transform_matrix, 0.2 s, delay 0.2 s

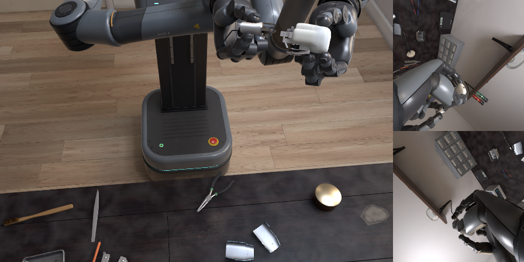R 686 66 508, 73 22 65, 68 -9 -73, 1, tips 16 34 123, 25 58 125, 6 45 63, -14 43 56. L 738 145 519, 56 -61 56, -63 13 77, 28, tips 17 -21 124, 25 -64 125, 6 -67 124, -14 -43 57. Camera 1082 -44 806, -61 6 -79, 9 100 0
right matrix: 0.100 0.677 0.729 0.686 -0.972 -0.090 0.217 0.066 0.213 -0.730 0.649 0.508; gripper: 0.001; thumb: 0.016 0.034 0.123; index: 0.025 0.058 0.125; middle: 0.006 0.045 0.063; ring: -0.014 0.043 0.056
left matrix: 0.536 -0.627 0.564 0.738 0.786 0.127 -0.606 0.145 0.308 0.768 0.561 0.519; gripper: 0.028; thumb: 0.017 -0.021 0.124; index: 0.025 -0.064 0.125; middle: 0.006 -0.067 0.124; ring: -0.014 -0.043 0.057

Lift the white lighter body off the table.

right matrix: 0.147 0.666 0.731 0.688 -0.959 -0.085 0.271 0.066 0.242 -0.741 0.626 0.509; gripper: 0.000; thumb: 0.019 0.043 0.121; index: 0.023 0.050 0.122; ring: -0.013 0.043 0.056
left matrix: 0.537 -0.628 0.564 0.738 0.785 0.127 -0.606 0.145 0.309 0.768 0.561 0.519; gripper: 0.013; thumb: 0.019 -0.038 0.120; index: 0.024 -0.055 0.122; middle: 0.006 -0.060 0.122; ring: -0.013 -0.043 0.057
